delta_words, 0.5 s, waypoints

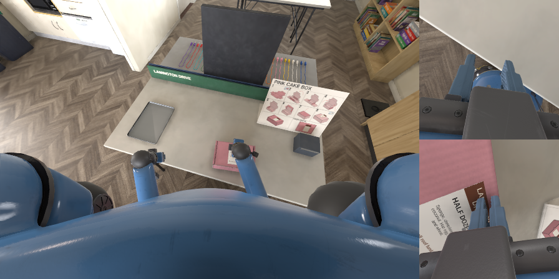R 152 752 339, 7 86 50, 13 -51 85, 8. L -280 738 264, -5 93 37, 99 0 13, 40. Base. Head 0 63. Camera 842, 0 89 45, 100 0 0

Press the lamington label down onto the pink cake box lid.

R right 32 up 65 near 16 tipaway 0 open 29 L right 0 B500500500
